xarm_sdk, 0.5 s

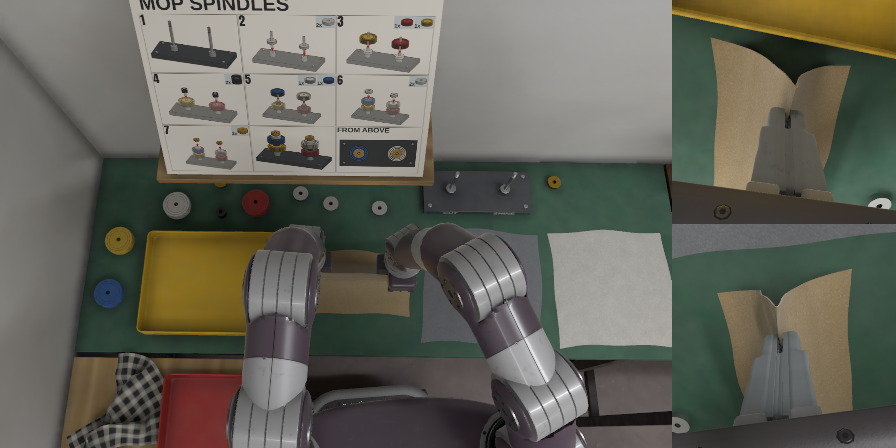R 400 -42 87, 4 0 -100, -100 9 -4, 2. L 418 133 87, 4 0 -100, 100 -8 4, 2. Base. Camera 108 96 1287, 32 -2 -95, -7 -100 -1
right.set_servo_cartesian([399.7, -41.7, 86.5, -177.8, 0.0, -95.1])
right.set_gripper_position(19)
left.set_servo_cartesian([417.5, 133.3, 86.6, 177.9, 0.0, 85.3])
left.set_gripper_position(19)
base.move(0.0, 0.0, 0.0)

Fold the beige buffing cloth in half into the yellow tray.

right.set_servo_cartesian([396.4, -41.7, 149.7, -163.5, -0.2, -94.6])
right.set_gripper_position(39)
left.set_servo_cartesian([415.7, 133.5, 149.7, 164.1, 0.0, 85.3])
left.set_gripper_position(31)
